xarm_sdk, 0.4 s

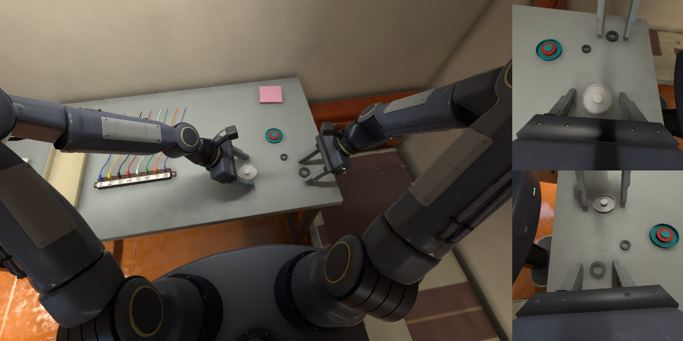R 364 -207 18, 0 63 -78, 100 0 0, 55. L 391 -43 16, 0 -64 -77, -100 0 0, 81. Camera 38 -12 634, 49 -8 -87, -16 -99 0
right.set_servo_cartesian([364.4, -207.3, 18.3, -179.8, -38.7, 89.7])
right.set_gripper_position(425)
left.set_servo_cartesian([391.1, -43.2, 16.4, 179.9, -40.1, -89.8])
left.set_gripper_position(626)

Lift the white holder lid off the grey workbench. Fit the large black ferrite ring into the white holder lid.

right.set_servo_cartesian([364.2, -207.6, 17.5, -179.8, -38.7, 89.7])
right.set_gripper_position(170)
left.set_servo_cartesian([390.8, -43.4, 16.9, 180.0, -40.1, -89.9])
left.set_gripper_position(355)
